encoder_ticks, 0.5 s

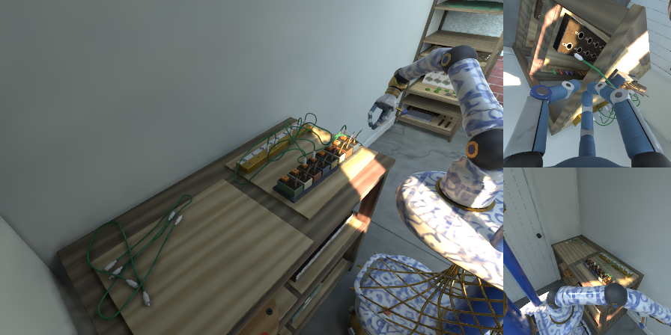R joints 51 58 8 67 25 89 -143, 469 -254 896, 2 71 -71, -1 71 71, 9, tips 0 -21 147, 8 4 147, -7 4 147. Torso joints 521. Base. Camera 102 900 1537, 56 -55 -63, -72 -69 -3
2631,2709,2138,2813,2327,3055,418,9,0,-21,147,8,4,147,-7,4,147,521,0,0,2048

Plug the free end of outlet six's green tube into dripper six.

2649,2947,2178,2660,2361,3146,403,8,0,-21,147,7,4,147,-7,4,147,521,0,0,2048
